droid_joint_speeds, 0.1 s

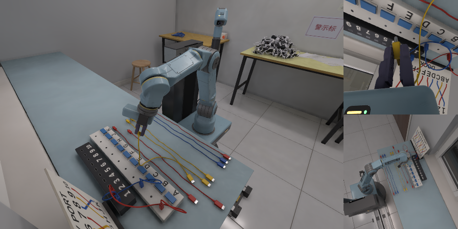R joints 73 21 -13 76 -27 80 -51, 111 -554 155, -12 -29 -95, 81 53 -26, 11. Torso joints 176. Base. Camera 478 -782 555, -55 58 -60, 72 70 2

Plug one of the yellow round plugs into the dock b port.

[-0.37, 0.04, -0.03, 0.00, 0.18, -0.39, 1.05, 1.00, 0.000, 0.000, 0.000, 0.00]
